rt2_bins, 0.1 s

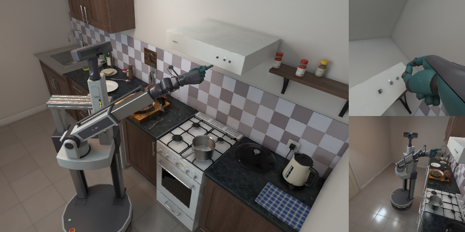R 5 804 1687, -71 70 9, 67 64 38, 0, tips 33 78 94, 29 110 116, 5 29 74, -8 26 68, -19 29 65. Camera 1212 579 2245, -80 5 -59, 3 100 5

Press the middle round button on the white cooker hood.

0 132 124 128 128 128 128 255 128 128 128 128 128 128 128 128 128 128 128 128 128 128 128
